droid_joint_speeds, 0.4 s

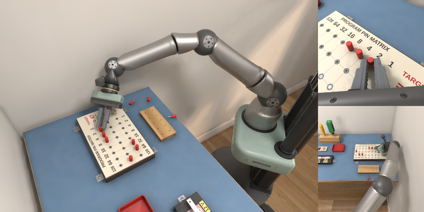R joints -2 54 37 61 23 57 -84, 649 394 870, -7 77 -63, 100 10 1, 10. Torso joints 332. Base. Camera 299 847 1499, 20 -69 -70, -95 -31 3

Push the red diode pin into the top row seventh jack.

[0.00, -0.01, 0.00, 0.00, 0.00, 0.00, 0.01, 1.00, -0.001, 0.000, 0.000, 0.000]
